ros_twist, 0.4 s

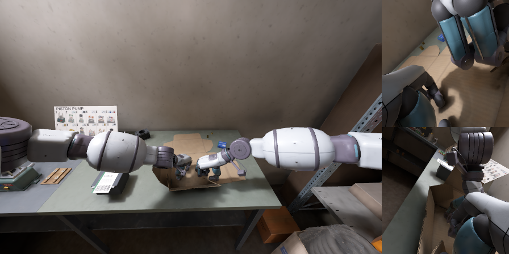R 618 -65 57, 3 13 -99, 18 97 14, 8, tips 23 25 133, 30 52 80, 9 54 93. L 688 38 -1, 0 0 -100, -87 50 0, 13, tips 24 -34 131, 26 -81 132, 9 -54 91. Base. Head 0 33. Camera 212 0 623, 84 0 -54, 0 -100 0

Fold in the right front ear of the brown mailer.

right_twist: {linear: {x: 0.022, y: 0.065, z: 0.064}, angular: {x: 0.00, y: -0.01, z: 0.46}}
right_gripper: {position: 0.007}
right_thumb: {thumb_x: 0.000, thumb_y: 0.000, thumb_z: 0.000}
right_index: {index_x: 0.000, index_y: 0.000, index_z: 0.000}
right_middle: {middle_x: 0.000, middle_y: 0.000, middle_z: 0.000}
left_twist: {linear: {x: 0.000, y: 0.000, z: 0.000}, angular: {x: 0.00, y: 0.00, z: 0.00}}
left_gripper: {position: 0.018}
left_thumb: {thumb_x: 0.000, thumb_y: 0.000, thumb_z: 0.000}
left_index: {index_x: 0.000, index_y: 0.000, index_z: 0.000}
left_middle: {middle_x: 0.000, middle_y: 0.000, middle_z: 0.000}
cmd_vel: {linear: {x: 0.000, y: 0.000}, angular: {z: 0.000}}
head: {pan: 0.00, tilt: 0.00}
